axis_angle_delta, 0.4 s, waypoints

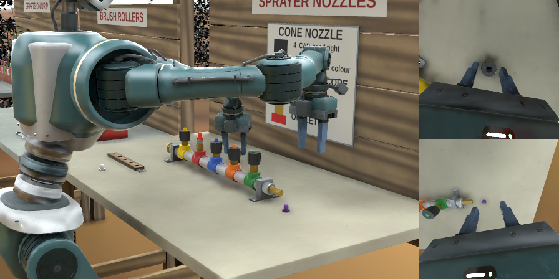R 542 -240 169, 1 1 -100, 15 -99 0, 48. L 659 262 41, 14 10 -99, 59 -81 0, 48. Base. Camera -441 -1351 499, 52 83 -21, 85 -53 0

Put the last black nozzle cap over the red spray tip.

right position: 0.0 0.0 0.0
left position: 0.0 0.0 -2.0; rotation: -0.41 -0.67 -0.62 0.4
base: 0.0 0.0 0.0
